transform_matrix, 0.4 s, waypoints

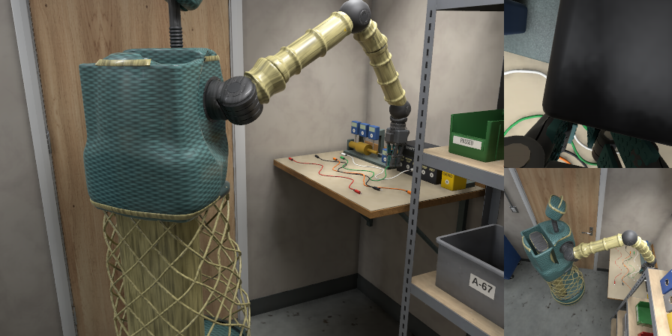R 675 -659 49, -5 4 -100, -69 -72 0, 11. Base. Camera -1254 -851 564, 88 39 -28, 40 -92 -2
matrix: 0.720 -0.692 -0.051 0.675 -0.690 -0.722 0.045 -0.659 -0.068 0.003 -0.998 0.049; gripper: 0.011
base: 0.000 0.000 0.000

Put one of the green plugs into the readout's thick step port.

matrix: 0.720 -0.692 -0.051 0.678 -0.691 -0.722 0.044 -0.661 -0.068 0.003 -0.998 0.049; gripper: 0.000
